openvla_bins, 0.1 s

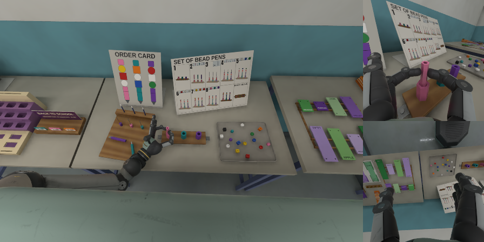R 512 -99 324, 0 52 85, -100 -3 2, 126, tips 0 -75 145, 23 74 147, 0 74 147, -23 74 147. L -63 38 763, 62 -68 39, 78 54 -32, 10, tips 0 16 129, 23 -90 139, 0 -11 131, -23 -90 139. Base. Head 2 59. Camera 761, 0 -52 -85

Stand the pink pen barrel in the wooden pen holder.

128 128 128 128 128 128 255 128 128 128 128 128 128 128 128 128 128 128 128 128 128 128 128 128 128 23 128 128 128 128 128 128 128 127 128 128 128 128 128 128 128 128 128
